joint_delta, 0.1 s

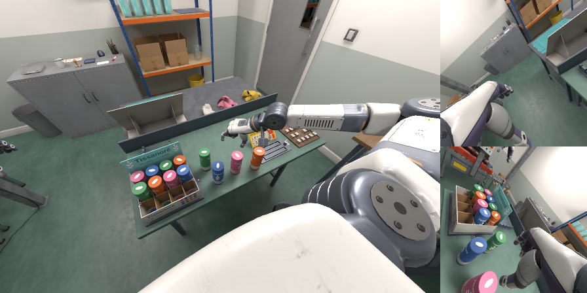R joints 102 91 -120 125 79 -28 -7, 452 -317 262, 20 3 -98, 74 65 17, 50, tips 15 2 125, 15 91 125, 6 43 74, -10 40 66, -21 39 59. L joints 85 51 -78 68 -107 61 -162, 712 396 350, 0 0 -100, -100 0 0, 96, tips 15 12 123, 21 -106 124, 4 -106 125, -13 -107 122, -28 -104 102. Torso joints 829. Base. Camera 115 -41 737, 55 -35 -76, -53 -85 0

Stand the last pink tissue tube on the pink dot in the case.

R467517486447621536338501t500500500i500500500m500500500r500500499l500500500 L500498500496500500498500
